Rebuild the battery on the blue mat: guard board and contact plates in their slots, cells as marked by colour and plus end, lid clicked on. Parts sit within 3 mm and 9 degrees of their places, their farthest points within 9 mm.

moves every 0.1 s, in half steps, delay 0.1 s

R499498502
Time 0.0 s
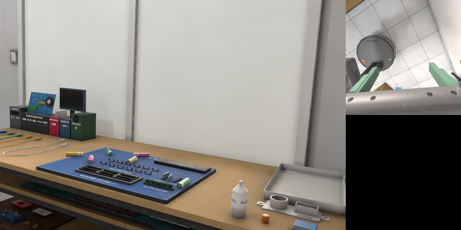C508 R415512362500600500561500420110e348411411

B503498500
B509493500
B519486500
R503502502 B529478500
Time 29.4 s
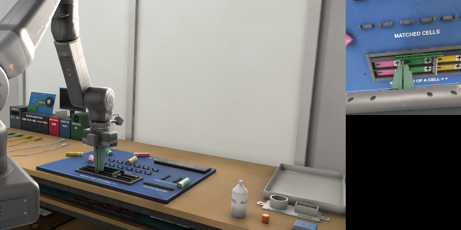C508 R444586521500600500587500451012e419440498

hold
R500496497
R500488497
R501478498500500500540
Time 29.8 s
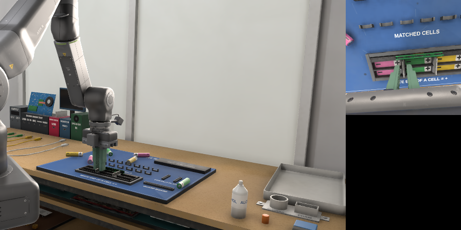C508 R444585521500600500587500451014e419440498

R502464501500500500540
R506454509500496500540
R519462539500486500540
R537478572500474500535
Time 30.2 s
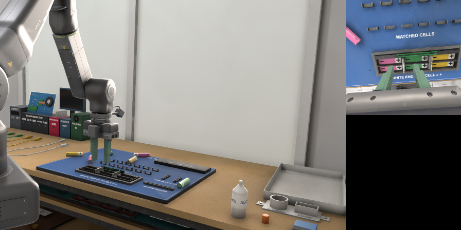C508 R446577524500600500589500454060e418435493

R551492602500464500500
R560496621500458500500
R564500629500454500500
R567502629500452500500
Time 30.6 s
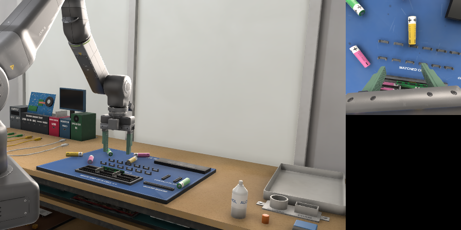C508 R458576549500600499599500483076e423446502

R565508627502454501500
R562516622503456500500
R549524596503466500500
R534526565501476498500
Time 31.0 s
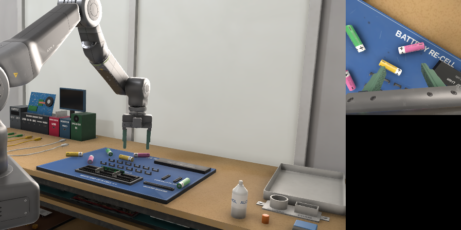C508 R471580574499600499599501514076e430464513

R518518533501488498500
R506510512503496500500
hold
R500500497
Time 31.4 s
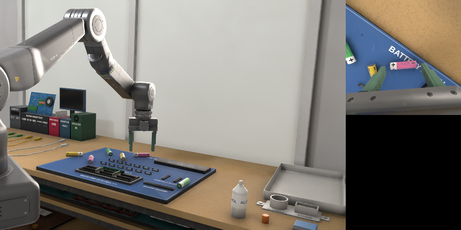C508 R473583578500600500598500520076e431470515

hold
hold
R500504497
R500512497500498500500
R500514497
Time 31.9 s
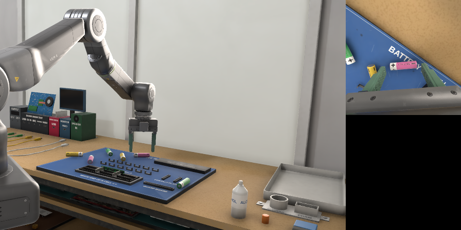C508 R473584578500600500598500520076e431471516

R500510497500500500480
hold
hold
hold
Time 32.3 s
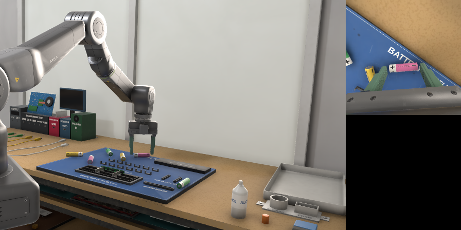C508 R473586578500600500598500520062e432472516

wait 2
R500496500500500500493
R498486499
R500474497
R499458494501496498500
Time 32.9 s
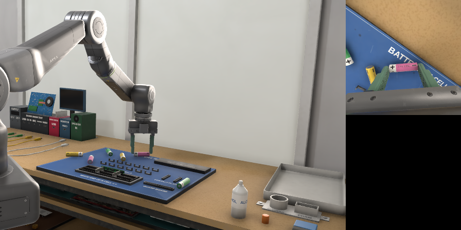C508 R473583579500600500598500520062e431471516

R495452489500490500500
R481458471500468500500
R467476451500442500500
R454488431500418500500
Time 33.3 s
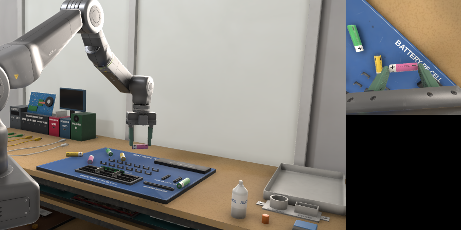C508 R470576573500600500591500542062e429461511

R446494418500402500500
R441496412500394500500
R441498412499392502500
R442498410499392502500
